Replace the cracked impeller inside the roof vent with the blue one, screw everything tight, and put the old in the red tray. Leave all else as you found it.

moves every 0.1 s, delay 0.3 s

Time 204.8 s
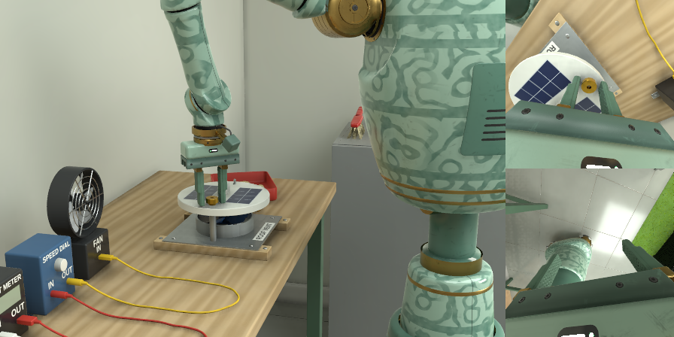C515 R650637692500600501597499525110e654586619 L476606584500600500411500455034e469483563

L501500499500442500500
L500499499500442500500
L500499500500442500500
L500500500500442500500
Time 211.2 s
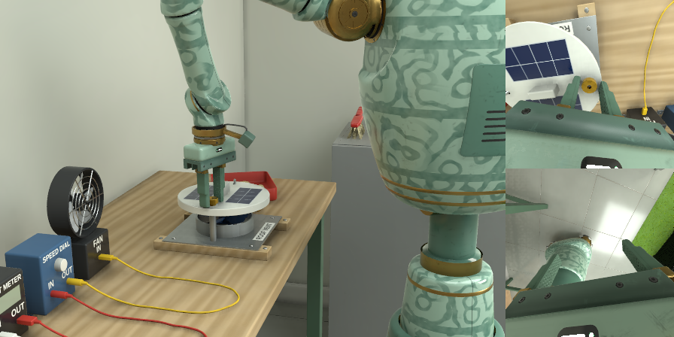C515 R650637692500600501597499525110e654587619 L476607584500600500449500414034e470485558

L500499500500467500500
hold
hold
hold
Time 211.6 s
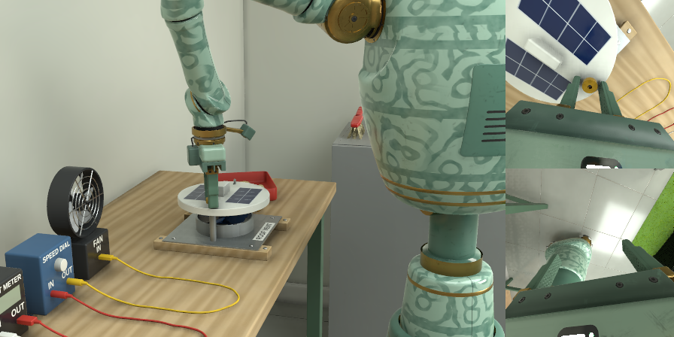C515 R650637692500600501597499525110e654587619 L476607584500600500526500403034e470487553

L500500500500525500466
L500500500500549500500
L500500499500558500500
L500500499500558500500
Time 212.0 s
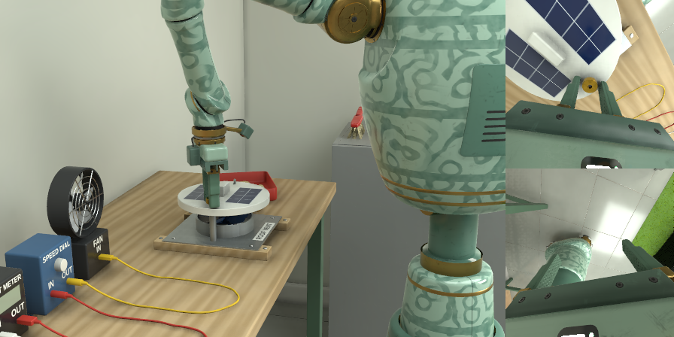C515 R650637692500600501597499525110e654587619 L476607584500600500515500401025e470486554

L500500499500559500500
L500500499501559500500
L500500498501558500500
L500500498500558500500
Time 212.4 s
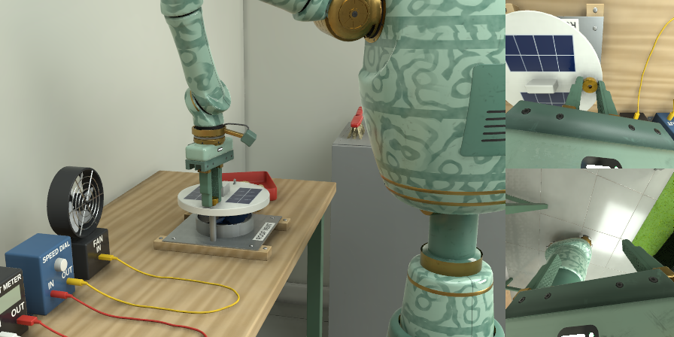C515 R650637692500600501597499525110e654587619 L476607584500600500433500426025e470484559

L500500498500558500500
L499500498500558500500
L499500498500559500500
L499500498500558500500
